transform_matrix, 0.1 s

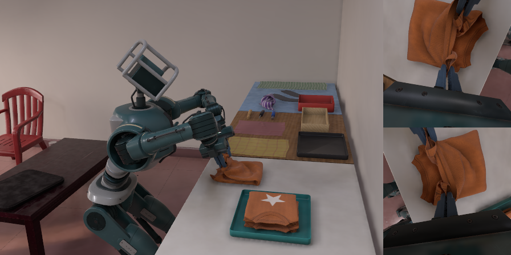R 356 38 69, 36 20 -91, 93 -11 34, 3. L 363 167 70, 32 -22 -92, -94 2 -34, 7. Base. Camera 554 -1613 781, -18 93 -31, 98 18 -3
right matrix: 0.033 0.933 0.358 0.356 0.972 -0.113 0.204 0.038 0.231 0.341 -0.911 0.069; gripper: 0.003
left matrix: -0.097 -0.942 0.322 0.363 -0.975 0.025 -0.221 0.167 0.200 -0.335 -0.921 0.070; gripper: 0.007
base: 0.000 0.000 0.000

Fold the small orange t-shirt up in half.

right matrix: 0.033 0.933 0.359 0.351 0.972 -0.112 0.204 0.039 0.231 0.342 -0.911 0.061; gripper: 0.000
left matrix: -0.097 -0.942 0.322 0.359 -0.975 0.025 -0.221 0.168 0.200 -0.335 -0.921 0.061
